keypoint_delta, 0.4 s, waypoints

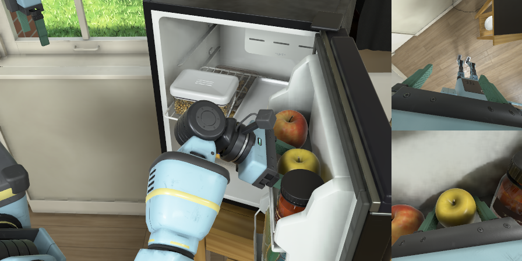R 168 526 523, 86 50 -8, -9 0 -100, 74. L -456 476 1038, 0 100 0, 66 0 -75, 110. Camera 1906, -3 62 78, 100 4 0

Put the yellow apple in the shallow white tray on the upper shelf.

R499485500499500494500500508 L500500500
